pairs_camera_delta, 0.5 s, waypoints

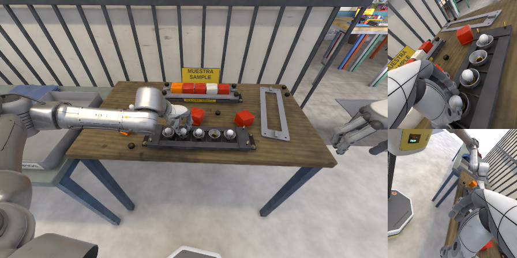R 381 46 364, 0 69 72, -98 -13 12, 59, tips 12 13 134, 26 88 135, 7 88 135, -11 44 71. L -45 4 679, 4 70 72, -68 55 -49, 22, tips 15 -30 134, 26 -69 136, 7 -68 135, -11 -47 60. Base. Head 11 46. Camera 1408, 0 -69 -72

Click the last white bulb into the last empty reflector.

R: position x=+0 y=+0 z=+0 grip=-1 thumb thumb_x=+0 thumb_y=-1 thumb_z=+0 index index_x=+0 index_y=+0 index_z=+0 middle middle_x=+0 middle_y=+0 middle_z=+0 ring ring_x=-1 ring_y=+0 ring_z=+0 | L: position x=-9 y=-22 z=-15 rotation rx=+0.0 ry=+0.0 rz=+0.1 grip=+25 thumb thumb_x=-2 thumb_y=+12 thumb_z=+0 index index_x=+0 index_y=-14 index_z=+0 middle middle_x=+0 middle_y=-14 middle_z=+0 ring ring_x=+0 ring_y=+4 ring_z=+10 | base forward=+0 left=+0 turn_left=+0.0
